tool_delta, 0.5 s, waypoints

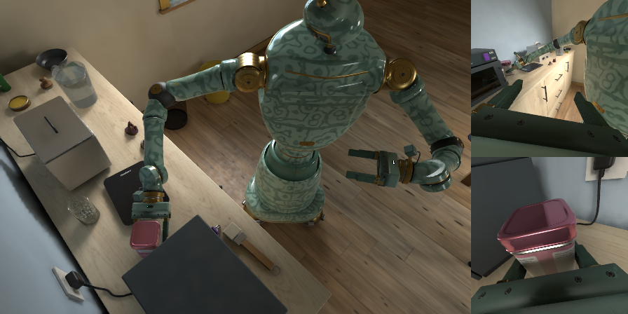R -262 871 310, 3 35 -94, -100 -1 -3, 73. L 339 714 492, -94 16 31, 34 28 90, 102. Camera 929, 0 81 59, 100 1 0

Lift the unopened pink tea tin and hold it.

R525385429516501495490 L520431604529470470500
